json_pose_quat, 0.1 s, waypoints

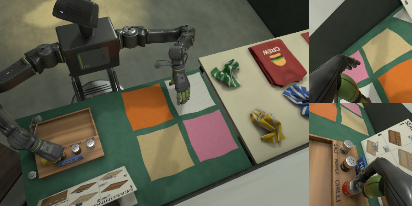R 499 -289 99, 2 0 -100, 58 82 1, 0, tips 15 46 122, 23 46 124, 6 47 124, -10 40 59, -21 39 53. L 427 330 206, 0 0 -100, -100 0 0, 96, tips 15 12 123, 21 -106 124, 4 -106 125, -13 -107 122, -28 -104 102. Base. Camera 862 -83 1216, -37 26 -89, 37 92 11
{"right": {"position": [0.499, -0.289, 0.099], "rotation": [0.007, 0.304, 0.953, 0.004], "gripper": 0.000, "thumb": [0.015, 0.046, 0.122], "index": [0.023, 0.046, 0.124], "middle": [0.006, 0.047, 0.124], "ring": [-0.010, 0.040, 0.059], "little": [-0.021, 0.039, 0.053]}, "left": {"position": [0.427, 0.330, 0.206], "rotation": [0.000, 0.707, -0.707, 0.001], "gripper": 0.096, "thumb": [0.015, 0.012, 0.123], "index": [0.021, -0.106, 0.124], "middle": [0.004, -0.106, 0.125], "ring": [-0.013, -0.107, 0.122], "little": [-0.028, -0.104, 0.102]}, "base": [0.000, 0.000, 0.000]}

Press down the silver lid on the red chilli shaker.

{"right": {"position": [0.496, -0.292, 0.081], "rotation": [-0.003, 0.307, 0.952, -0.008], "thumb": [0.020, 0.074, 0.106], "index": [0.018, 0.033, 0.117], "middle": [0.004, 0.033, 0.115], "ring": [-0.010, 0.041, 0.057], "little": [-0.021, 0.040, 0.052]}, "left": {"position": [0.428, 0.330, 0.206], "rotation": [0.000, 0.707, -0.707, -0.001]}}
